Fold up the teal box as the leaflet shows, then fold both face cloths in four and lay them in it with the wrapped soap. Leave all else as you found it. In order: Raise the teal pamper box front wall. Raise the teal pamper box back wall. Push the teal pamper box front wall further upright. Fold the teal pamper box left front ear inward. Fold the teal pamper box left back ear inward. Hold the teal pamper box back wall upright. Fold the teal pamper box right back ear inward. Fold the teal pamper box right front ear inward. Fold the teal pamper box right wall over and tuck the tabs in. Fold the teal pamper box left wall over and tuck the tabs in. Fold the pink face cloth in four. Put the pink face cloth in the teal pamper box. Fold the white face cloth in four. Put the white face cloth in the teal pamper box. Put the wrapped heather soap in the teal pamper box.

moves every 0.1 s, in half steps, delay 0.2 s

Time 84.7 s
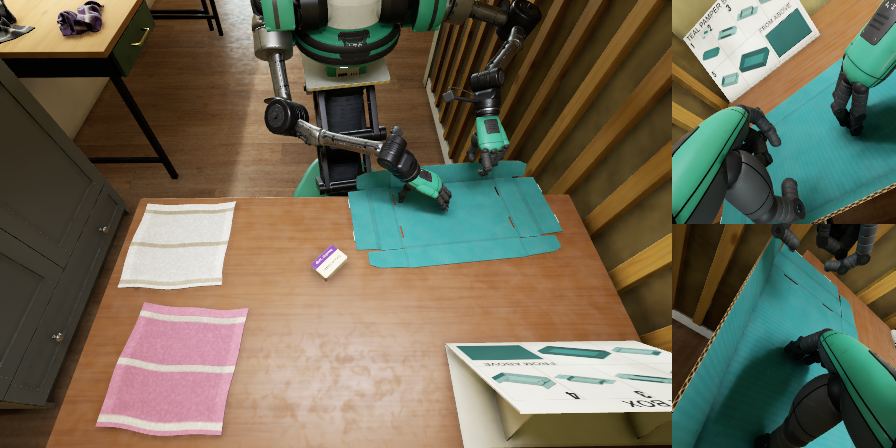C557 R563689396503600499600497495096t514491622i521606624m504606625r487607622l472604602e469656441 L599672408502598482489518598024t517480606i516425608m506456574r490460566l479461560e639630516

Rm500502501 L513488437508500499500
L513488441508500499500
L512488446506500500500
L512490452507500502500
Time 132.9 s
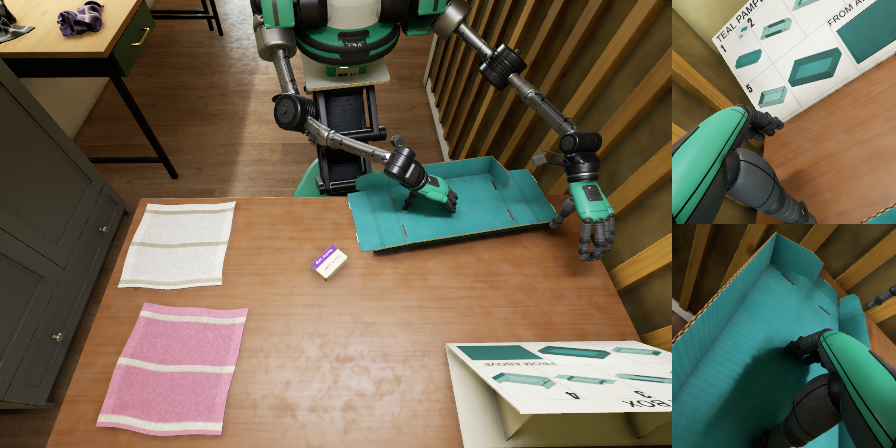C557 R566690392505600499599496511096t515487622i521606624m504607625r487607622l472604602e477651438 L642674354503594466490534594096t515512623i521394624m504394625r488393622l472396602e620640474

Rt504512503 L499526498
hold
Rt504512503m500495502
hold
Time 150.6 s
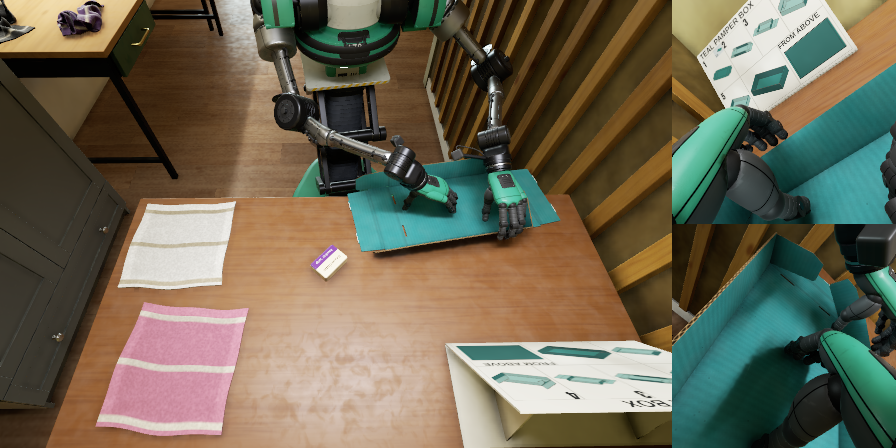C557 R567690392505600499599496511096t515486622i521606624m504606625r487607622l472604602e477651438 L606684371506591460488541591070t515496625i521411626m504411625r488410622l473410609e624654494

L504508507
L499506515500504500500e514488519
L497504518
L497506516i500502500
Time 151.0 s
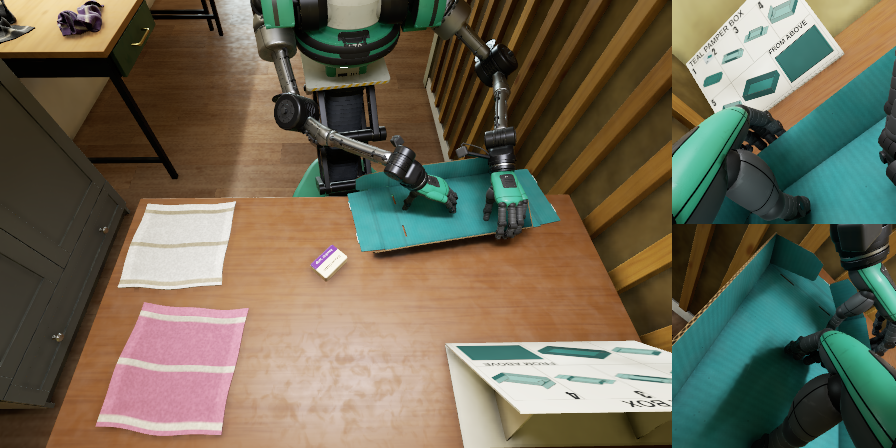C557 R567690392505600499599496511096t515486622i521606624m504606625r487607622l472604602e477651438 L606685373502591459496541591071t515496625i521410625m504411625r488410622l473410609e626652496

L497506511i500503500
L499506509i500504500
Li500504500
Rm499498501 Li500505501
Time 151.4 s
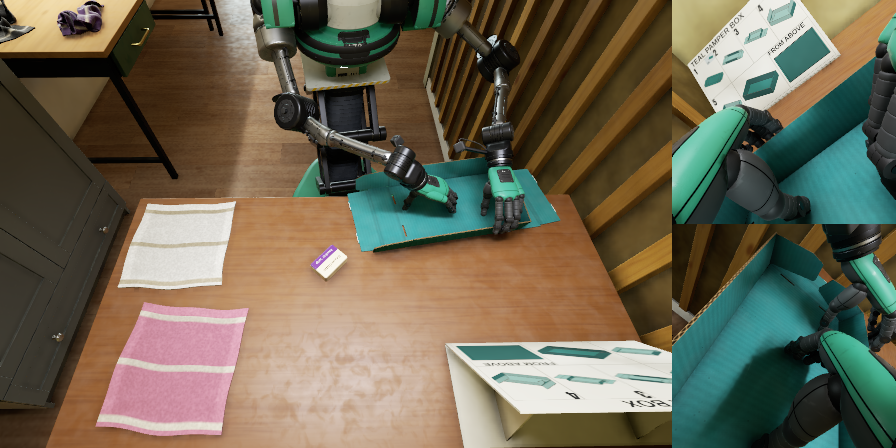C557 R567690392505600499599496511096t515486622i521606624m504606625r487607622l472604602e477651438 L605685377502591459497541591072t515496625i521408625m504411625r488410622l473410609e628650500

hold
hold
Li500504500
L501508496
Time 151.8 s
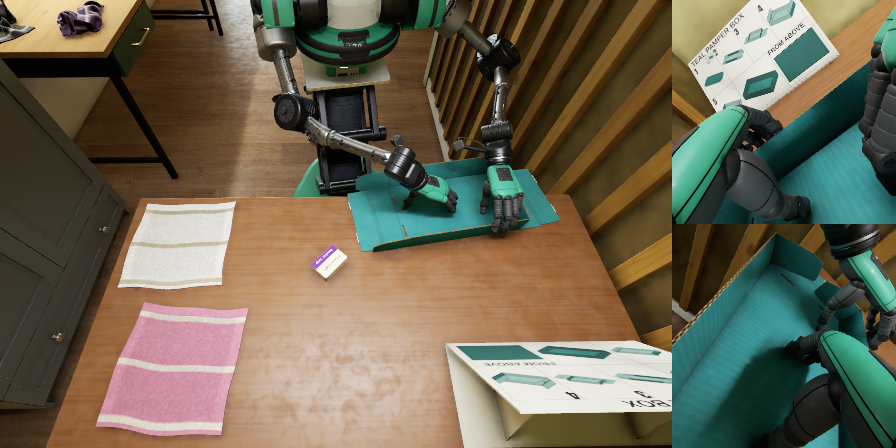C557 R567690392505600499599496511096t515486622i521606624m504606625r487607622l472604602e477651438 L605685378502591459496541591071t515496625i521410625m504411625r488410622l473410609e629650500

L501512496
L503518497
L503520497
Rm500498501 L503522495
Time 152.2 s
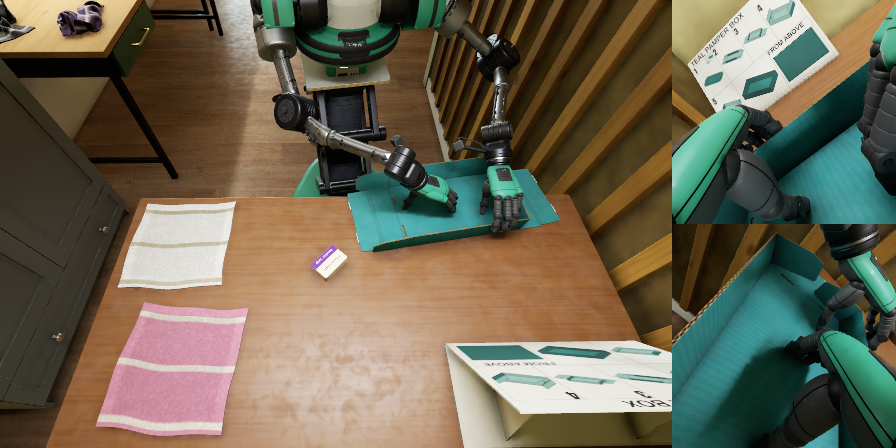C557 R567690392505600499599496511096t515486622i521606624m504606625r487607622l472604602e477650438 L605685377502591459496541591070t515496625i521411625m504411625r488410622l473410609e628650500

R495546497 L503524495
L503526495
R495548497m501498502 Lt499501499
hold
L502526493
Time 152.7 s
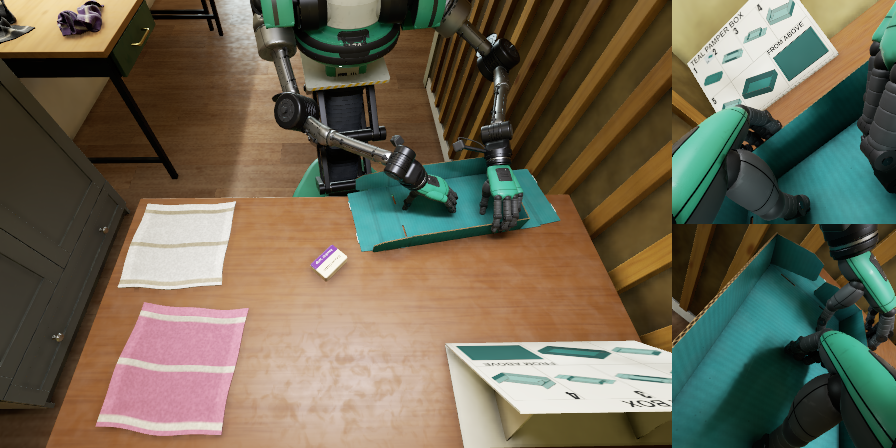C557 R567690392504600499599496511096t515486622i521606624m503607625r487607622l472604602e477650439 L605685378501591459496541591069t515495625i521410625m504411625r488410622l473410609e628650500

L502526493t500502500i501504501
Rm501498501 Lt500503501
L504528492i501505501
hold
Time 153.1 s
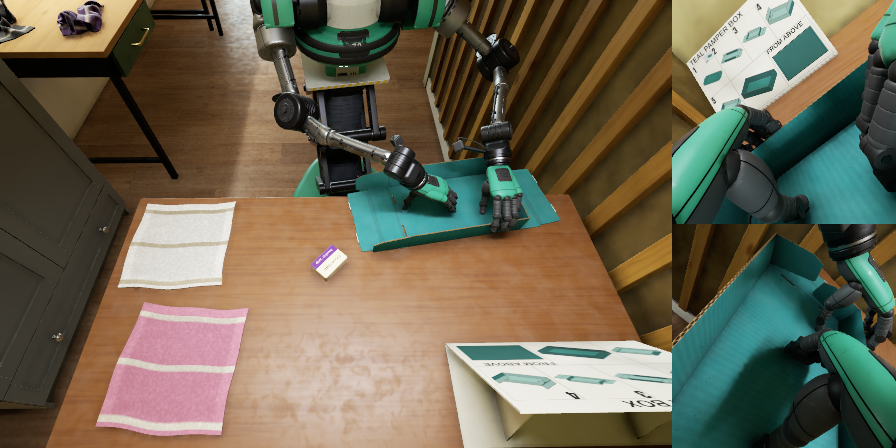C557 R567690392505600498599495511096t515486622i521606624m504606626r487607622l472604602e477651439 L605686378501591459496541591069t515494624i521410625m504411625r488410622l473410609e628650500

hold
Lt500504500i500504500
hold
Rm502498501 Li499503500
hold
Lt500505500
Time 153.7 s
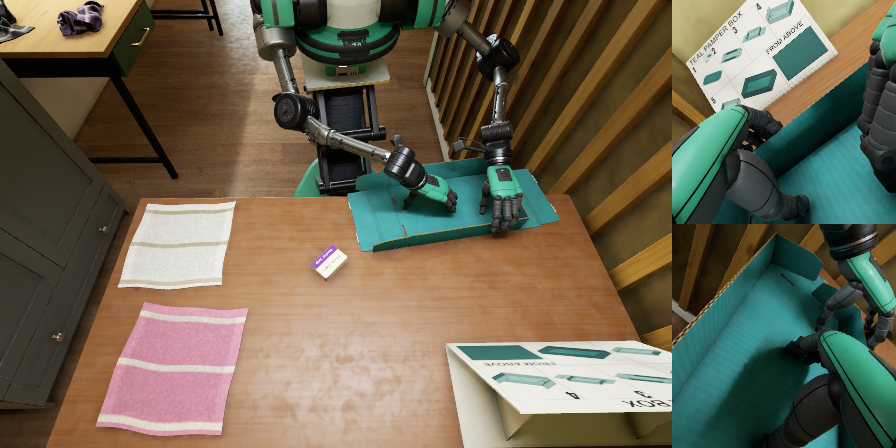C557 R567690392505600498599496511096t515486622i521606624m504607625r487607622l472604602e477650439 L605685378501591460497540591068t515495624i521412625m504411625r488410622l473410609e628650500

Li500502500
Li500501500
hold
Lt500506500
Li500501500
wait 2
Lt500507499
Li500501500
hold
Lt500507500i500501501
Rm501498501
Lt500508500
hold
R495538497 L503530495
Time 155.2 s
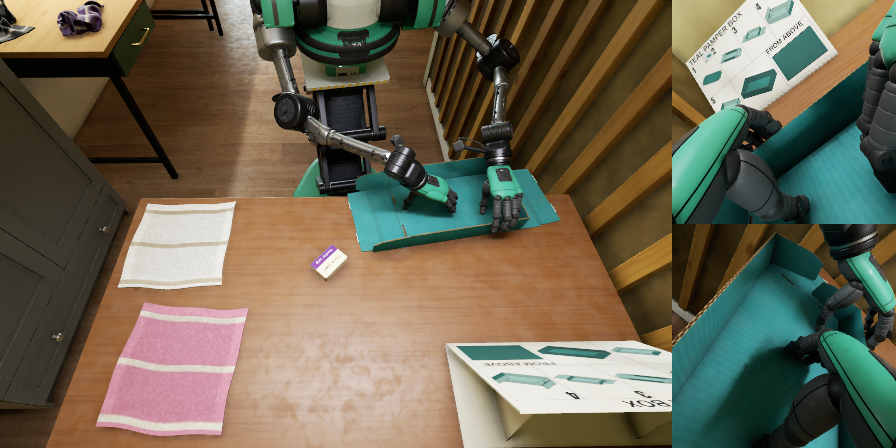C557 R567690392505600498599496511096t515486622i521606624m504607625r487607622l472604602e477650439 L605685378501591460497540591069t515495624i521410626m504411625r488410622l473410609e628650500

R494504495505500503500 Li500502500
R496474495506502505500
R498456494t503503501 Lt501508499i501502499
R500450494504504499500t498498501m499500500 L503528497
R495460491503506497500t497497500m499501499 L503526497
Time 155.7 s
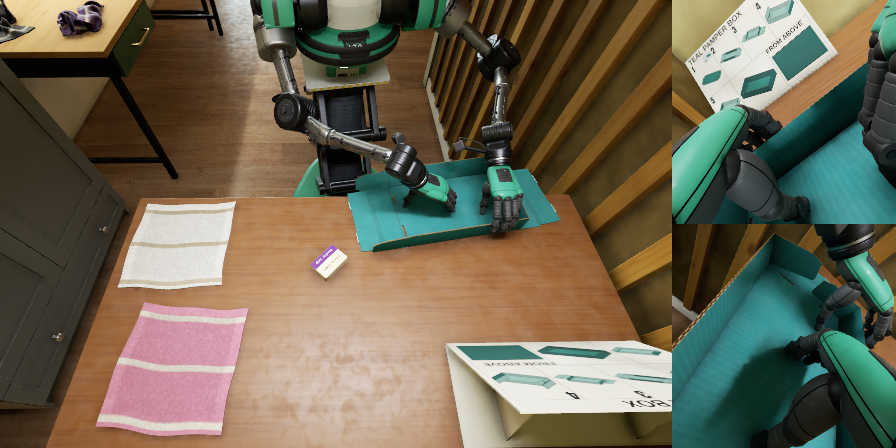C557 R566686392502600500599498510096t518491623i521606624m505605626r487607622l472604602e477650438 L605685377501592460497540592070t515496624i521411626m504411625r488410622l473410609e629650500

R493466485501512496500t497497500 L501524497i500501500
R489474478500518494500 Lt500507500
R487478473500522494500
R485478471499526492500
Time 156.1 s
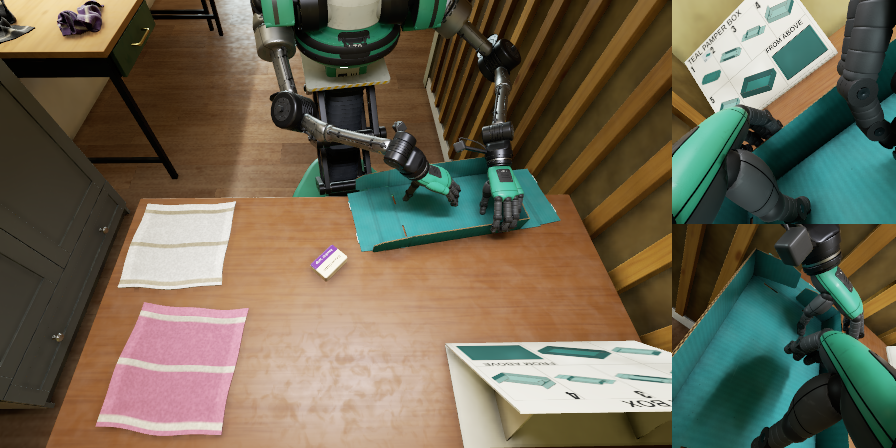C557 R564678390504600501600496504096t515488623i521606624m504606625r487607622l472604602e476648436 L605685377501592460497540592070t515496624i522411625m504411625r488410622l473410609e629650500

R483478468498528492500 Lt500506500i499500501
R481476468497530490500
R480474464497532490500
R480474462499532490500 Li500499500
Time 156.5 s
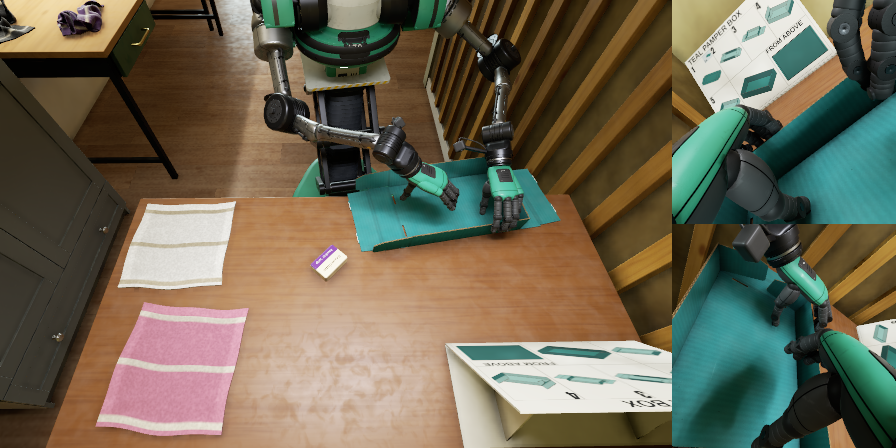C557 R561672384510600499598490486096t515488623i521606624m504606625r487607622l472604602e471649436 L605685377501592460497540592071t515496624i521410625m504411625r488410622l473410609e629650500

R480476456499534490500 Lt500496500i500503500m500502500r500505500l500503500
R480486443497536490500 Lt500487500i500507500m500504500
R481496435494536494500 Lt501480499i500511500m500505499
R483504426494534495500 Lt501485500i500507501m500503500l499497499
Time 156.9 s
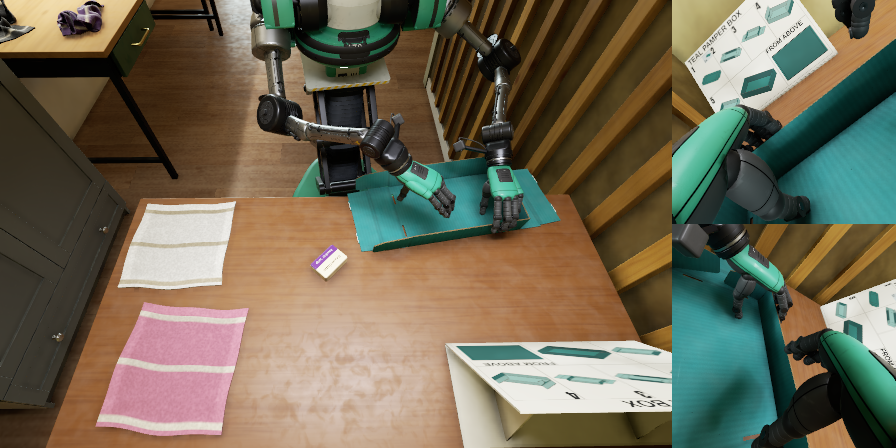C557 R557666376516598494591482463096t515488623i521606624m504606625r487607622l472604602e466650436 L605685378501592460497540592069t515495624i521410626m504412625r488413622l473412610e629650500

R482504424494534495500 Lt500492499i500507500m500506500r500504500
R483504428494534494500 L500516500t499500499i500506499m500507500r500509500
R485504433494534494500 L501516502t499502500r500510500
R486504435494532495500 L501518502t499504501
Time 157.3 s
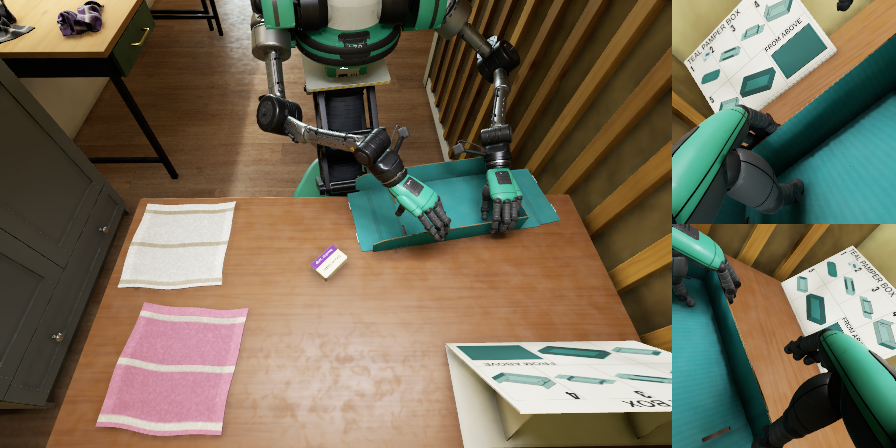C557 R553667361518597487579478443096t515488623i521606624m504606625r487607622l472604602e466650435 L606687377502591459497541591045t516478624i521418626m504418625r488417622l474412610e628651500

R485508440495530497500 Lt500505501i500502500
R485514446493526498500 L501520502t499506501l499498499
R484520455492524496500 L500522500t499507501
R482526462494522495500 Li500502500
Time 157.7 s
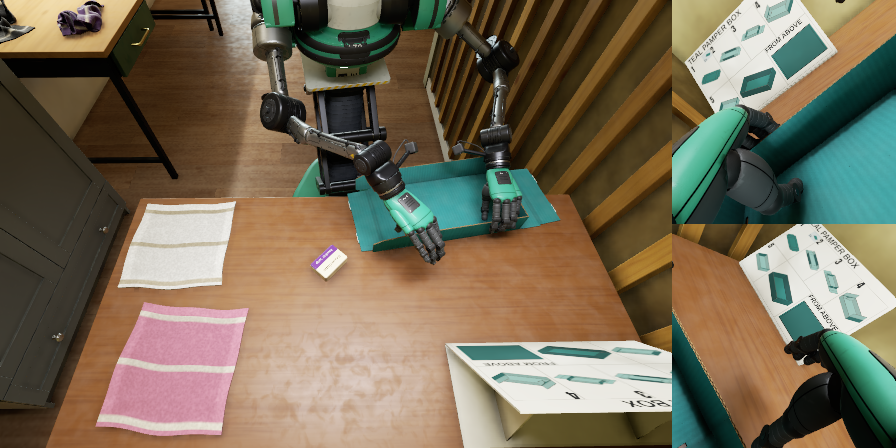C557 R550667349517596479564473428096t515488623i521606624m504606625r487607622l472604602e468647435 L605687377501591459497541591041t516477623i521419625m504422625r488425622l473412609e628651501

R484532469495520497500
R491536480497514499500 L503524501t500508501i500501500
R497538490
R499540498
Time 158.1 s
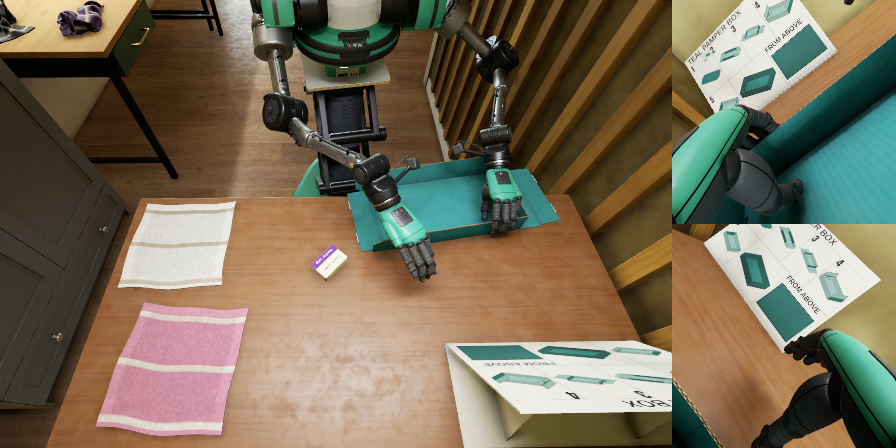C557 R546672342516595473552469421096t515488623i521606624m504606625r487607622l472604602e470648435 L605687377501591459497541591042t515477623i521419625m504422625r488425622l473412609e628651500

R501538502 Lm500499500
R503526501
hold
hold
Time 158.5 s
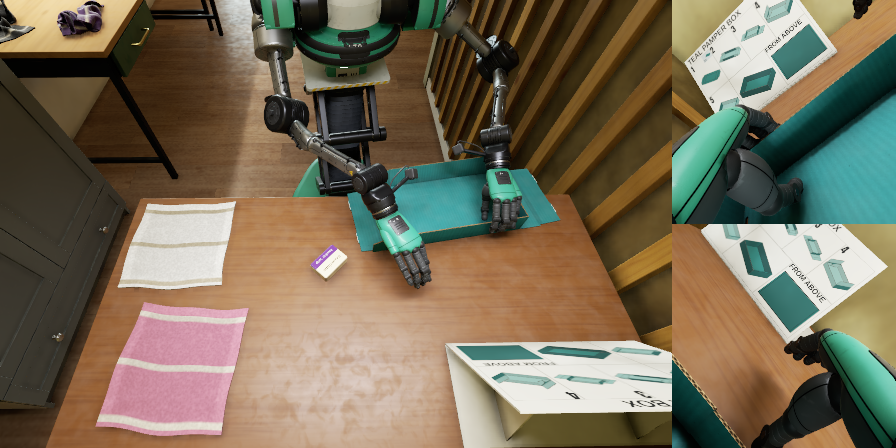C557 R545679341516595473551469420096t515488623i521606624m504606625r487607622l472604602e470651437 L605687377501591459497541591042t516477623i521418625m504422625r488425622l473412609e628651501

L500524500
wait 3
R501504496
hold
hold
R500500506497502499500e488504502
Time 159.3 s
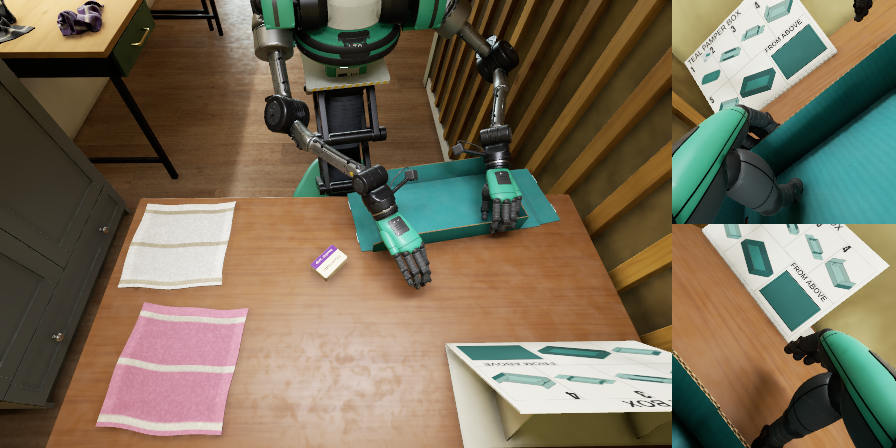C557 R546680341516595473551469420096t515488623i521606624m504606625r487607622l472604602e470651437 L605687377501591459497541591042t516477623i521418625m504421625r488425622l473412609e628651500

R498498513e479512507
R496498520497500497500
R494500521499500496500
R497498522
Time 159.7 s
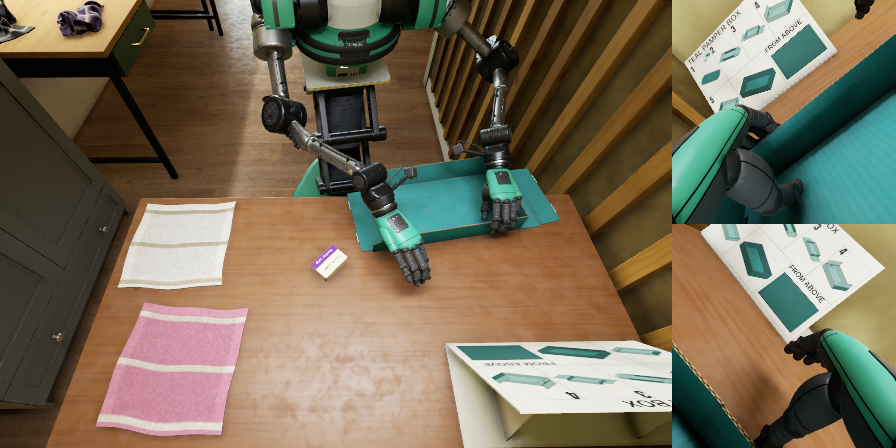C557 R545679343516594471550467420096t515488623i521606624m504606625r487607622l472604602e468652438 L605687377501591459497541591042t516477623i521418625m504421625r488425622l473412609e628651500

R497502524
R501502529
R504504532
R508502533
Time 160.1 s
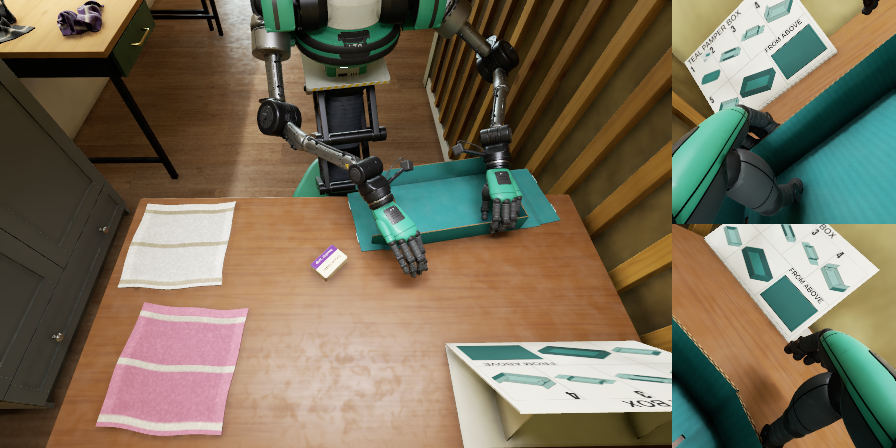C557 R544679348518594470550465420096t515488623i521606624m504606625r487607622l472604602e464656440 L605687377501591459497541591042t516477623i521418625m504421625r488425622l473412609e628651500

R513504536t501498500
R522502535
R527502533
R534502529
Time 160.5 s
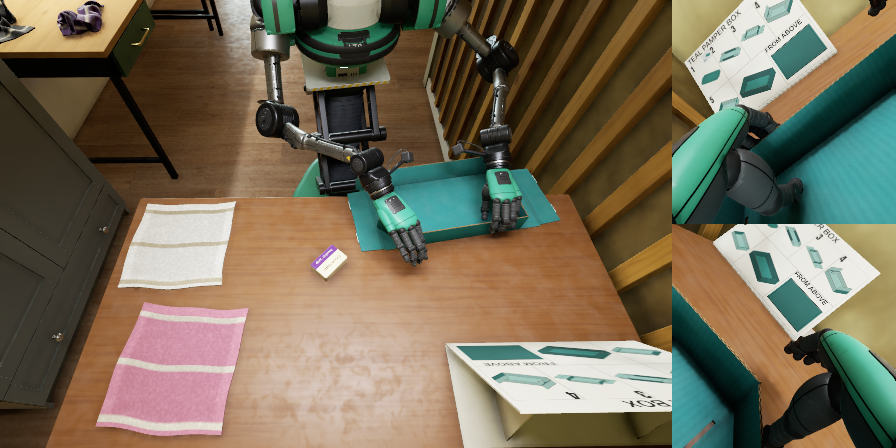C557 R546679356518594470550465420096t515489623i521606624m504606625r487607622l472604602e462660443 L605687377501591459497541591042t516477623i521418625m504421625r488425622l473412609e628651500

R538504526
R542502518t501499500
R543502511
R545502504
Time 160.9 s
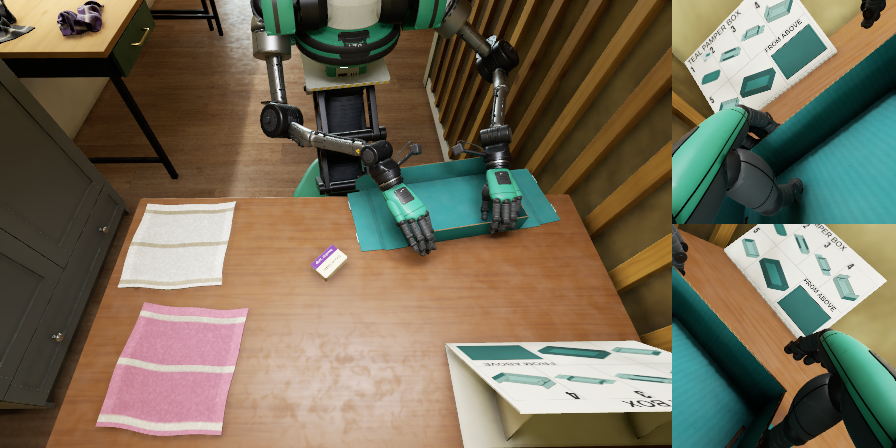C557 R552679362518594471550466420096t514487623i521606624m504606625r487607622l472604602e465662445 L605687377501591459497541591042t516477623i521418625m504421625r488425622l473412609e628651500

R544502499t502500500
R539502492
R536502487t502501500
R531500484e524476488
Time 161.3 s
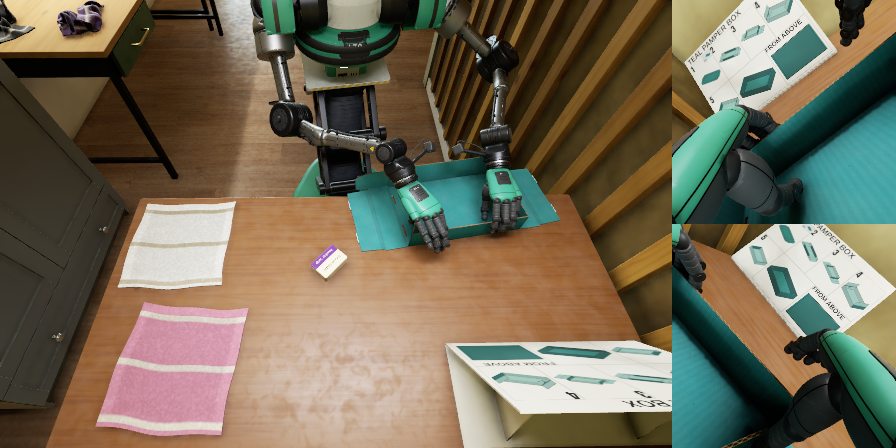C557 R561679363518594471550466420096t515487623i521606624m504606625r487607622l472604602e472660445 L605687377501591459497541591042t516477623i521418625m504421625r488425622l473412609e628651500

R526502483e518474484
R521500481t500501501e514474483
R519502481e515476487
R517502480t500502500e513476488
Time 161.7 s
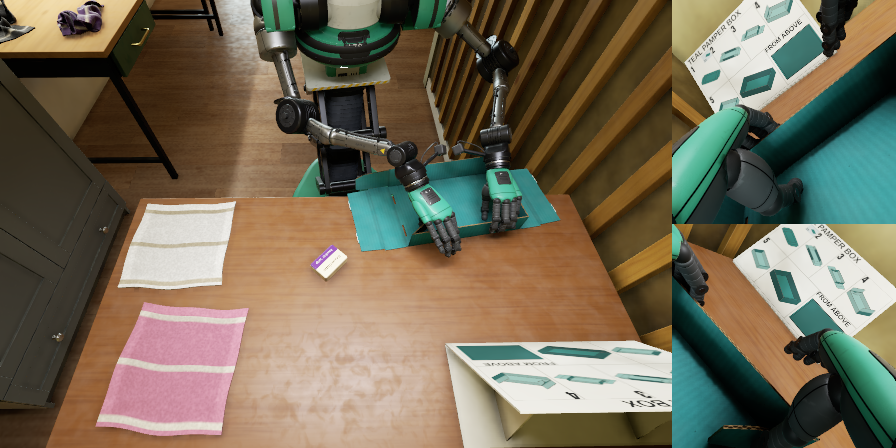C557 R567679360518594471550466420096t516487622i521606624m504606625r487607622l472604602e477656443 L605687377501591459497541591042t516477623i521418625m504421625r488425622l473412609e628651500

R513502481e512478490
R508502487t500502500e508486493
Rt500502500
Rt500503501
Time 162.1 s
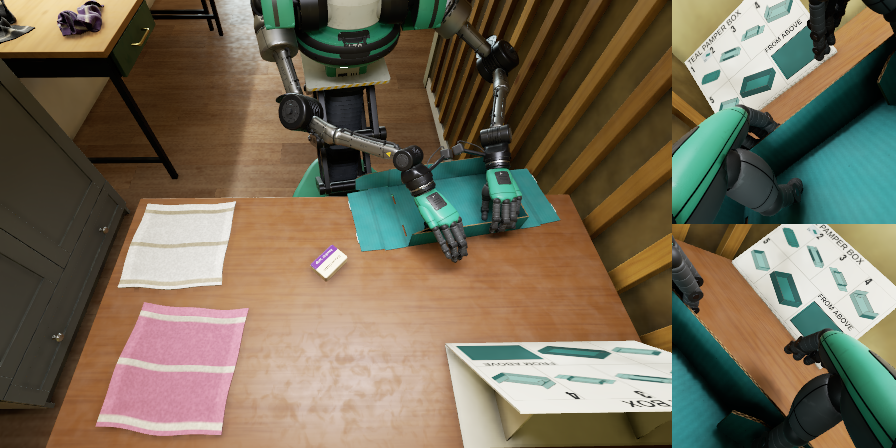C557 R569679357518594471550466420096t516488622i521606624m504606625r487607622l472604602e480651440 L605687377501591459497541591042t516477623i521418625m504421625r488425622l473412609e628651500

Rt500504501
Rt500504501
hold
Rt500501500
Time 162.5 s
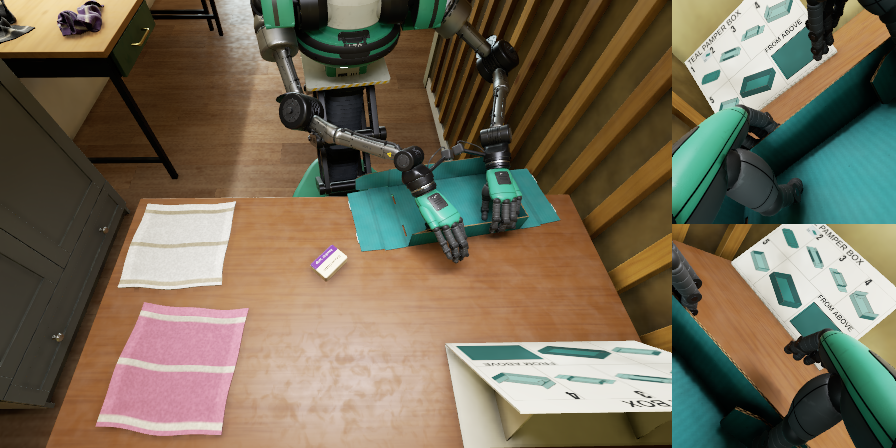C557 R570679357518594471550466420096t516490623i521606624m504606625r487607622l472604602e480650440 L605687377501591459497541591042t516477623i521418625m504421625r488425622l473412609e628651500

hold
hold
Rt500501500
hold
hold
Rt500501501
hold
hold
Rt500501500
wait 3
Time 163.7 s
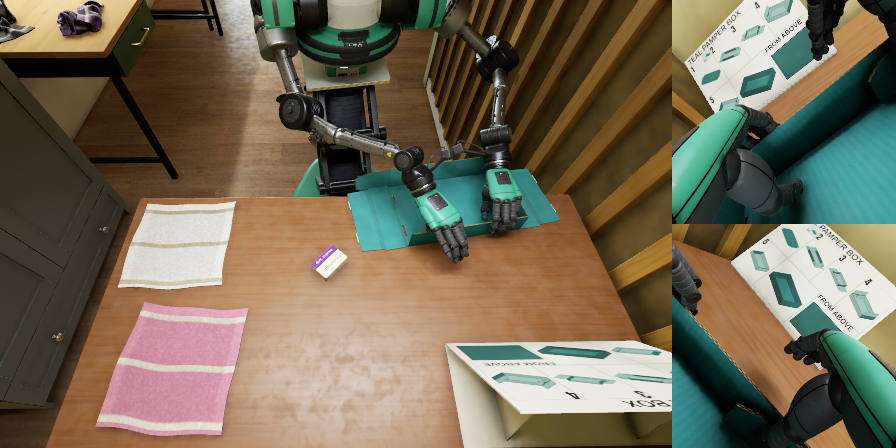C557 R570679357518594471550466420096t516492624i521606624m504606625r487607622l472604602e480650440 L605687377501591459497541591042t516477623i521418625m504421625r488425622l473412609e628651500

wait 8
R490502509e477506495
R477502520e456510493
R466504525e444518497
R461504523t500498500
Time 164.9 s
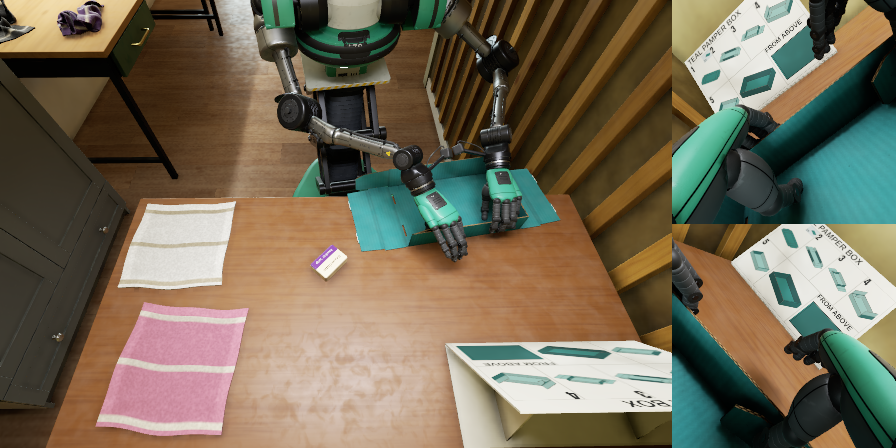C557 R568679358518594470550465420096t516492623i521606624m504606625r487607622l472604602e479651439 L605687377501591459497541591042t516477623i521418625m504421625r488425622l473412609e628651500

R455504516t500496500
R447502506
R441502494t500498500
R439498488
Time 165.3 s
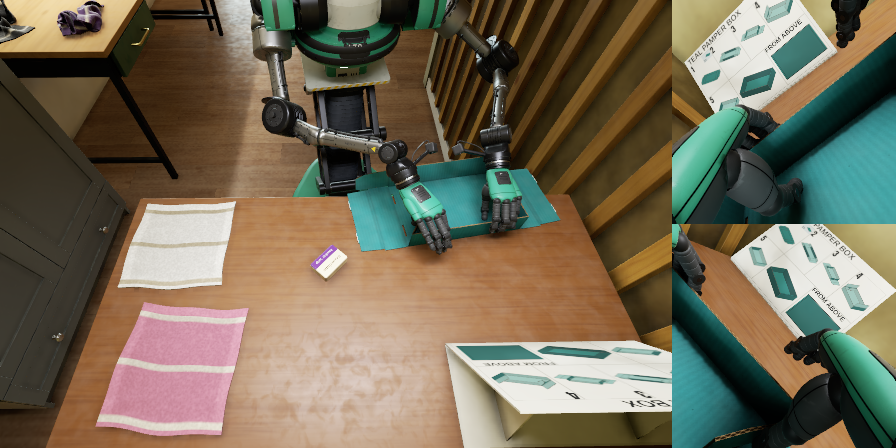C557 R560679362518594470550465421096t515489623i521606624m504606625r487607622l472604602e468655439 L605687377501591459497541591042t516477623i521418625m504421625r488425622l473412609e628651500

R450482501
R462464520e463508508
R472450543
R474450557
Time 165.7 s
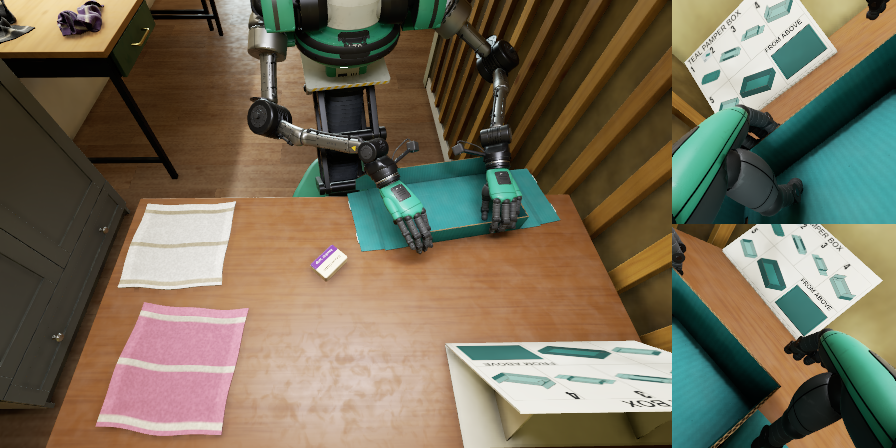C557 R548676363518594470550465421096t515488623i521606624m504606625r487607622l472604602e458657440 L605687377501591459497541591042t516477623i521418625m504421625r488425622l473412609e628651500

R471464568
R468484577503502501500
R468498584
R469502586503504501500
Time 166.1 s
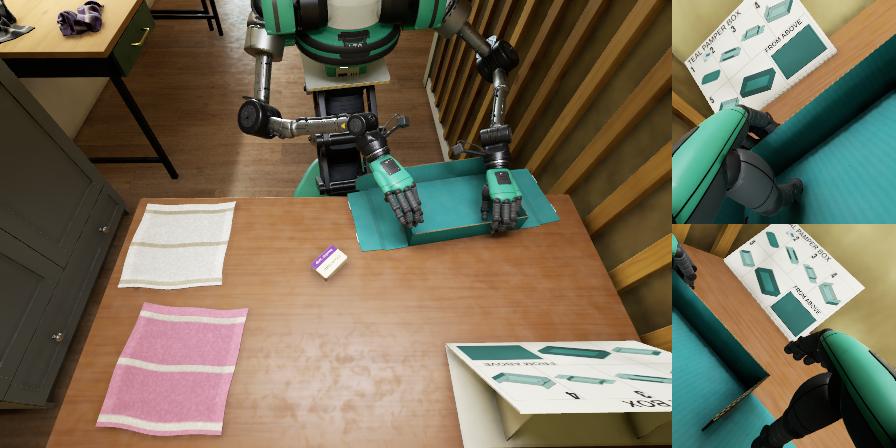C557 R542667375518594470550465421096t515488623i521606624m504606625r487607622l472604602e450659443 L605687377501591459497541591042t516477623i521418625m504421625r488425622l473412609e628651500

R469502581e457516530
R470504577502502499500e459512528
R474512569502502499500
R477522560
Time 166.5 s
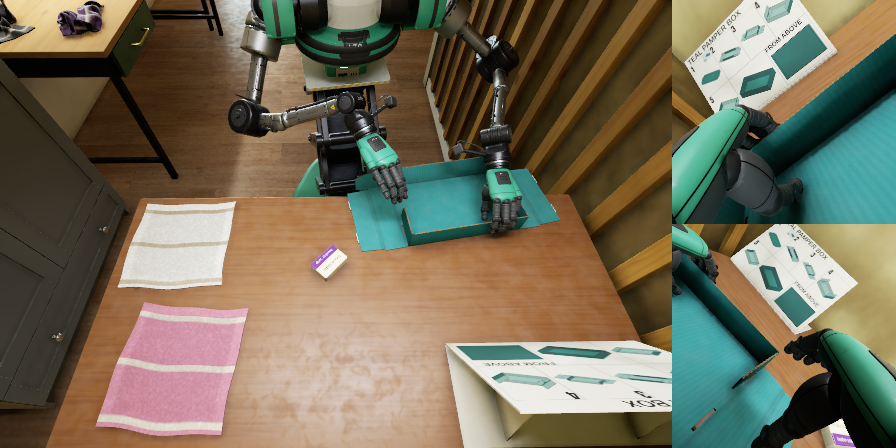C557 R535667392517594470548465419096t515488623i521606624m504606625r487607622l472604602e441663449 L605687377501591459497541591042t516477623i521418625m504421625r488425622l473412609e628651500

R483532545
R489542533
R497548516
R503548503
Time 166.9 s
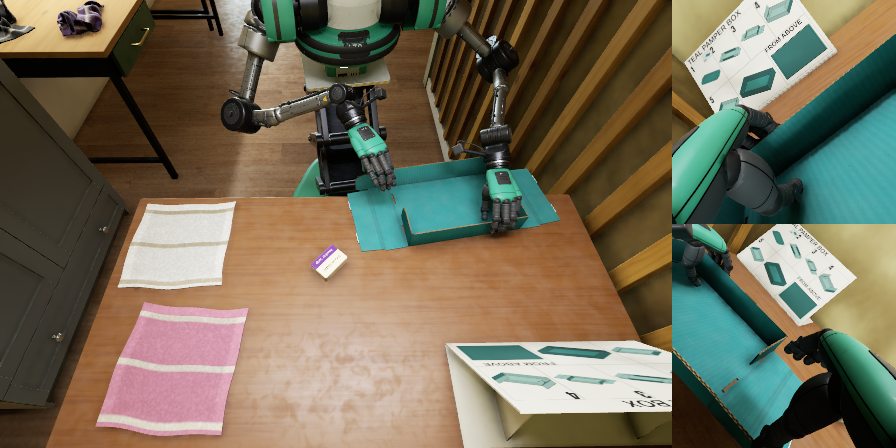C557 R531671403517594470547465419096t515488623i521606624m504606625r487607622l472604602e434666455 L605687377501591459497541591042t516477623i521418625m504421625r488425622l473412609e628651500

R508548498
R508542498
R503528497
hold
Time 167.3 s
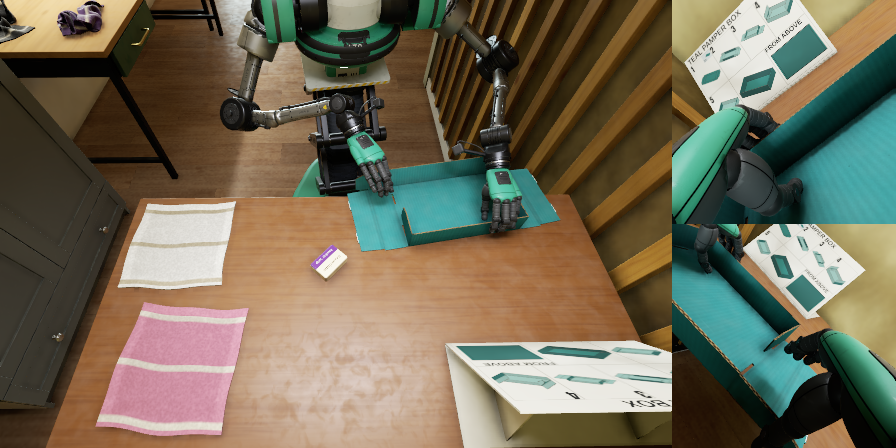C557 R531680405517594470547466419096t515488623i521606624m504606625r487607622l472604602e432669460 L605687377501591459497541591042t516477623i521418625m504421625r488425622l473412609e628651500

hold
hold
R500500487
R499498477
R499496469
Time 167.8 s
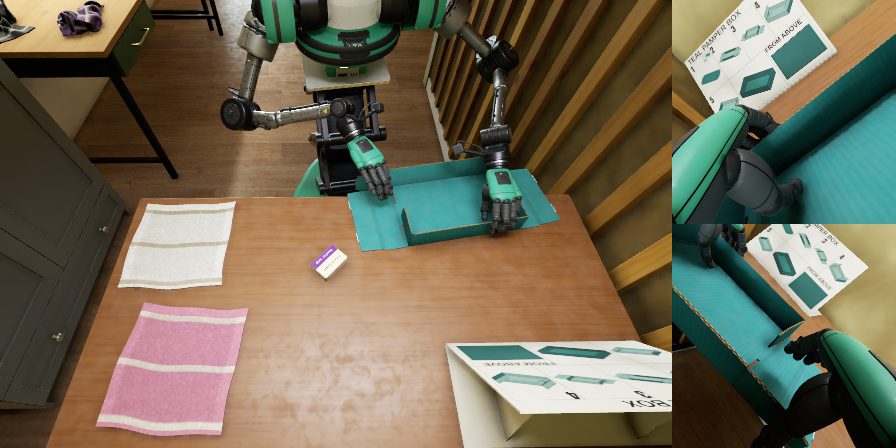C557 R531683405517594470547466419096t515488623i521606624m504606625r487607622l472604602e432669461 L605687377501591459497541591042t516477623i521418625m504421625r488425622l473412609e628651500

R500496468
R502494466e505488482
R506494465
R511494461t499500500
